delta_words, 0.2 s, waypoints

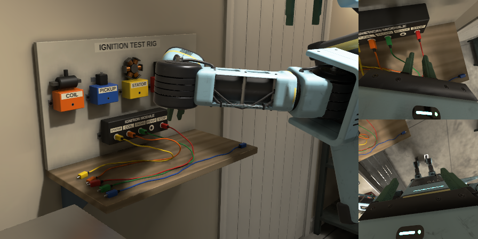R 365 30 1208, 0 100 0, 81 0 58, 110. L -15 329 1243, -18 82 54, 95 0 32, 22. Camera 1383, 0 26 96, 100 0 0

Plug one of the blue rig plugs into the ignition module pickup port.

R right 0 tipaway 0 L right 38 up 1 away 7 cw 10
